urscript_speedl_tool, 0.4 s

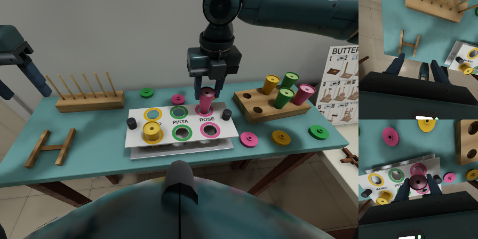R 76 286 333, 0 100 0, 99 0 12, 43. L -328 220 263, -1 100 0, 99 1 12, 68. Base. Head 0 50. Camera 417, 0 77 64, 100 0 0

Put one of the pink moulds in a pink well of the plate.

speedl(in_tool([0.000, 0.002, 0.079, 0.00, 0.00, 0.00]), a=5) # right
rq_move(167) # right
speedl(in_tool([0.000, 0.000, 0.000, 0.00, 0.00, 0.00]), a=5) # left
rq_move(97) # left
set_base([0.000, 0.000, 0.000])
set_head([0.00, 0.00])
